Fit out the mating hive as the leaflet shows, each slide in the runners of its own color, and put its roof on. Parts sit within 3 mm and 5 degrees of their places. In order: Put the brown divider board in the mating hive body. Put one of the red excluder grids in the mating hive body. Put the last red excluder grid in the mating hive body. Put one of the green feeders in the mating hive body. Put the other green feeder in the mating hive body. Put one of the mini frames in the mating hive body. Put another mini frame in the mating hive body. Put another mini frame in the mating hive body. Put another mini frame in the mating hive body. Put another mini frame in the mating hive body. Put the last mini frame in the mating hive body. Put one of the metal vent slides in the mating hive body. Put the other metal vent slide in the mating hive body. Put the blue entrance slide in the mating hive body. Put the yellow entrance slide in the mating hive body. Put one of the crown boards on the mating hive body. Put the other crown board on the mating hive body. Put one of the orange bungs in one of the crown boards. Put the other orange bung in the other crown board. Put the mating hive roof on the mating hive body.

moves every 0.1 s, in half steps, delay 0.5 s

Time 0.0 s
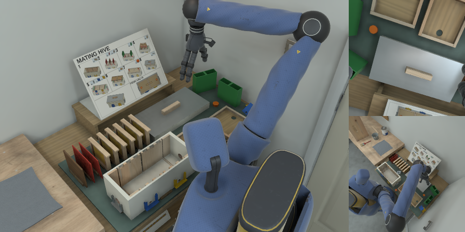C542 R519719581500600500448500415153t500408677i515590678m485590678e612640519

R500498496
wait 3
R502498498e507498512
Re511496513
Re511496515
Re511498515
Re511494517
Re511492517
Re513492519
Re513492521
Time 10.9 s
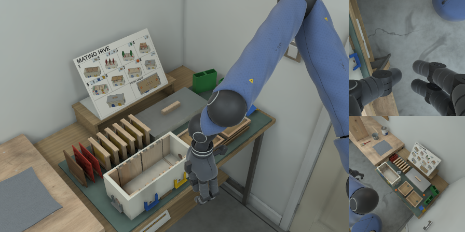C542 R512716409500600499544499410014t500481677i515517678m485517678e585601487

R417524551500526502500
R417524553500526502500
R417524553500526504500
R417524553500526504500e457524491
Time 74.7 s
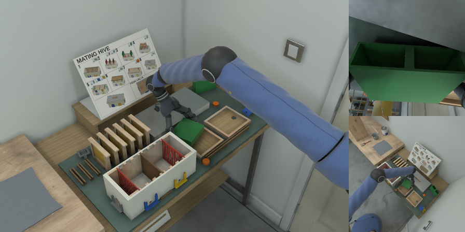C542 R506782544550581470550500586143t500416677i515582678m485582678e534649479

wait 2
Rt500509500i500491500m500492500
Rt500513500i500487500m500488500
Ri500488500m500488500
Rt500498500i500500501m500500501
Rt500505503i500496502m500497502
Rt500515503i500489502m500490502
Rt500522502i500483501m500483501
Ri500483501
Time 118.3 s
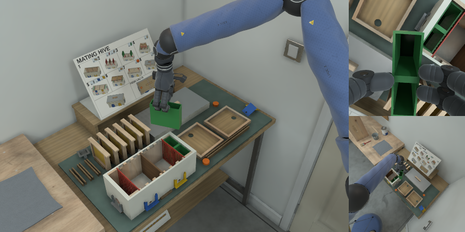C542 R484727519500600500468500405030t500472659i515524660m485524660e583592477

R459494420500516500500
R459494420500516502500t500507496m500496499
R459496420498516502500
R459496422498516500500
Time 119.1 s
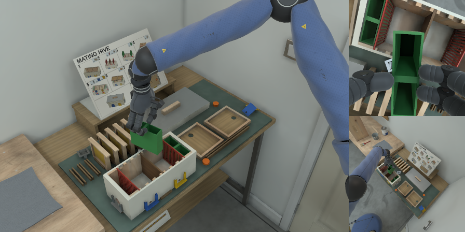C542 R465727485499600500446500416030t500472659i515524660m485524660e572594472

R463500428498514500500
R479502455500508500500
R495498482
R504494498498500502500
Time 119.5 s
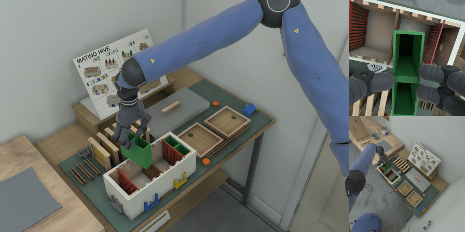C542 R455727466500600500436500423030t500472659i515525660m485524661e563596467

hold
R502498496
R488508473500506500500
R477516453500510500500
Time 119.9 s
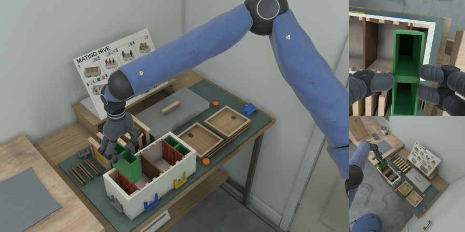C542 R449728457500600500430500428030t500472659i515525660m485524661e557598463

R482512463
hold
R504494500
hold
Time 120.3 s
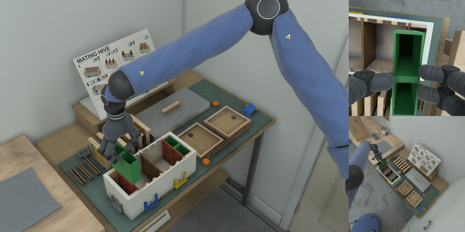C542 R449728456499600499430499428030t500472659i515525660m485524661e556599463

hold
hold
hold
R502496498
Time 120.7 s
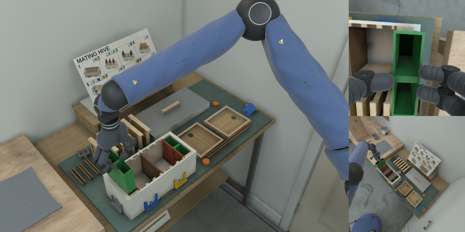C542 R446731450500600499427499431030t500472659i515525660m485525661e553600462

hold
hold
R504496502
R504496502498500500500
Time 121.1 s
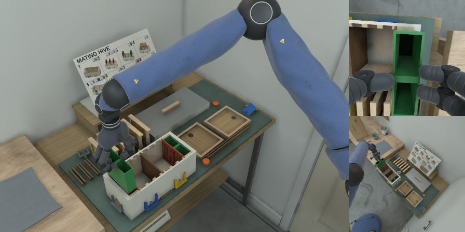C542 R446731450499600499427499431030t500472659i515525660m485525661e553600462

R504498504496500498500
R504500506494502498500
R506502508494502498500
R506502506496500498500
R506504504
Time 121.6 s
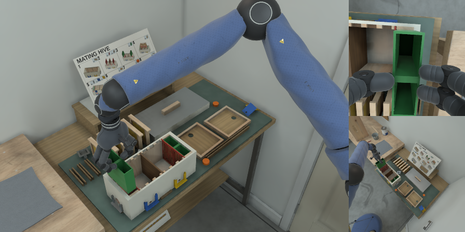C542 R446731450499600499427499431030t500472659i515525660m485525661e553601463

R504504500498500500500
R502504500
R498500504500500500500
R498500504
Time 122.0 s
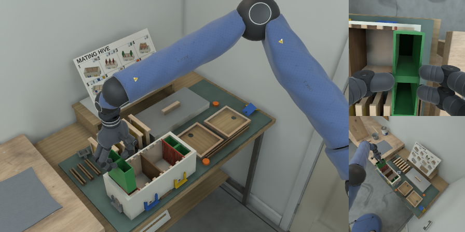C542 R446732451501600495427497432030t500472659i515525660m485525661e553603465

R498500502502500502500e488504493
R504502500504500504500
R508502496506500506500
R509508491506500506500t500506497m500495497
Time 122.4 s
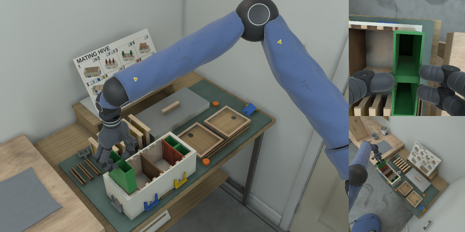C542 R446733452501600494427497432030t500472659i515525660m485525661e553604466

R510514493504500506500
R508522496
R506530496
R504544496
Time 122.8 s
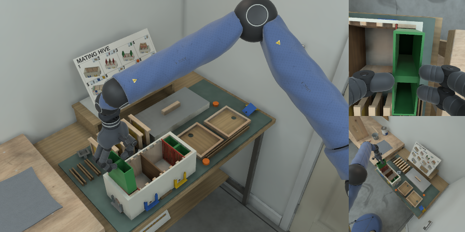C542 R446735452500600496427497432030t500472659i515525660m485525661e553603465

R504556498
R504560500
R504560500e470538506
R504554500
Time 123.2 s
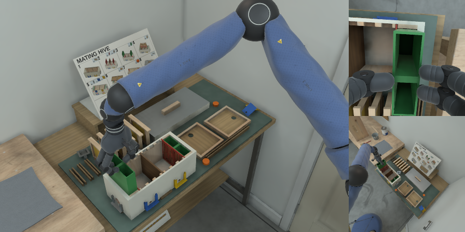C542 R447739451497600498427497432030t500472659i515525660m485525661e553605467

R504540498
R504526498
R504512498
hold
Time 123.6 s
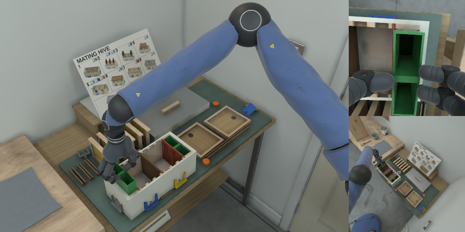C542 R447752451497600498427497432030t500472659i515525660m485525661e548612469

R502498500
R502498500
hold
hold
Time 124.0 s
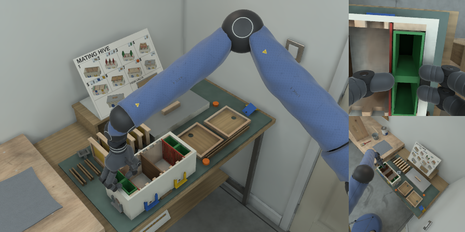C542 R447761451497600498427497432030t500472659i515525660m485525661e546616470

Rt500504498i500496498m500496498
Rt500501499i500498499m500499499
Rt500499500i500501500m500501500
Rt500498500i500503500m500503500
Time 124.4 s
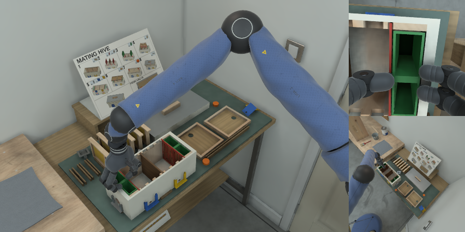C542 R447761451497600498427497432030t500472658i515524660m485524660e546616471

Rt500496500i500504500m500504500
Rt500495500i500505500m500505500
Rt500494501i500507500m500507500
Ri500507500m500507500
Rt500496501
Rt500499501i500502501m500502500
Rt500502500
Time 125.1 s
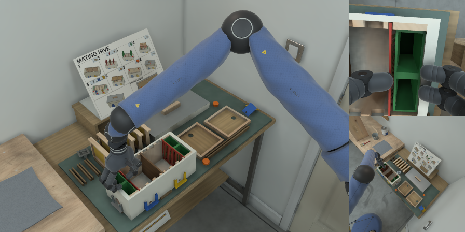C542 R447761451497600498427497432036t500469658i515527660m485527660e546616471

Ri500500501m500500501
Rm500499500
Ri500500501m500498500
R502496498
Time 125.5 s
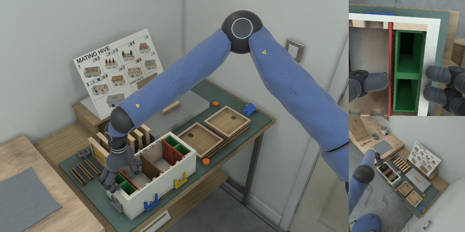C542 R447761451497600498427496432047t500464659i515533659m485533660e546616471

R502488498i500500501
R504476500i500500501
R504460500i500499500
R504452498
R504460498
